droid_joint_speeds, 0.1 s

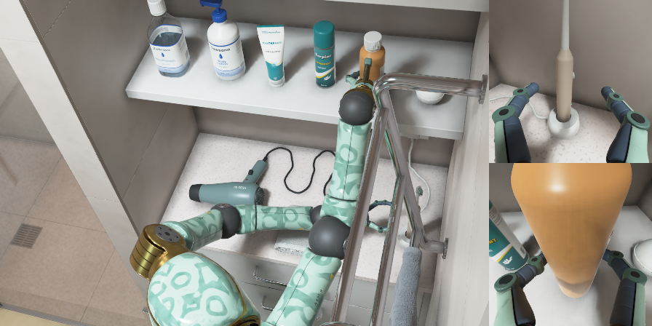R joints 100 -16 -15 42 26 -69 89, 581 98 550, 77 52 -37, 56 -83 1, 42, tips 0 -24 94, 0 29 96. L joints 48 21 -63 65 -139 -6 -82, 567 -1 140, 77 -63 -7, -63 -77 -1, 60, tips 0 36 97, 0 -35 97. Torso joints 501. Camera -134 -541 1465, 32 55 -77, 76 -63 -13

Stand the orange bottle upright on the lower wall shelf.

[-0.10, 0.01, -0.02, 0.12, -0.02, -0.02, 0.01, 0.67, 0.000, 0.000, 0.000, 0.000, 0.000, 0.000, 0.00, 0.00, 0.00, 0.00, 0.00, 0.00, 0.00, 0.28, 0.000, 0.000, 0.000, 0.000, 0.000, 0.000, 0.000]
